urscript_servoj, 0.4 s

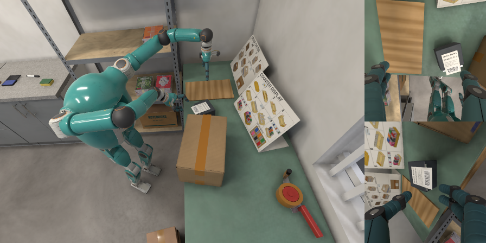R joints 118 12 -94 97 -127 51 86, 410 260 167, 49 51 -71, -49 -51 -71, 50, tips 0 -34 145, 12 33 146, -12 33 146. L joints 94 88 -70 76 -78 100 -54, 476 489 277, 1 0 -100, 42 -91 1, 126, tips 0 76 146, 12 -74 147, -12 -74 147. Torso joints 475. Base. Camera 812 -464 1015, -32 54 -78, 91 42 -9
servoj([2.0561, 0.2079, -1.6392, 1.6861, -2.2238, 0.8884, 1.4970]) # right
rq_move(154) # right
set_thumb([0.000, -0.034, 0.145]) # right
set_index([0.012, 0.033, 0.146]) # right
set_middle([-0.012, 0.033, 0.146]) # right
servoj([1.6347, 1.5423, -1.2169, 1.3254, -1.3658, 1.7518, -0.9504]) # left
rq_move(0) # left
set_thumb([0.000, 0.076, 0.146]) # left
set_index([0.012, -0.074, 0.147]) # left
set_middle([-0.012, -0.074, 0.147]) # left
set_torso([0.475])
set_base([0.000, 0.000, 0.0000])

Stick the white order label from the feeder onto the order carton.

servoj([2.0395, 0.2008, -1.6479, 1.6700, -2.2412, 0.8774, 1.4945]) # right
set_index([0.012, 0.033, 0.147]) # right
set_middle([-0.012, 0.033, 0.147]) # right
servoj([1.6356, 1.5435, -1.2160, 1.3263, -1.3651, 1.7528, -0.9502]) # left
set_thumb([0.000, 0.075, 0.146]) # left
set_base([0.000, 0.000, -0.0001])
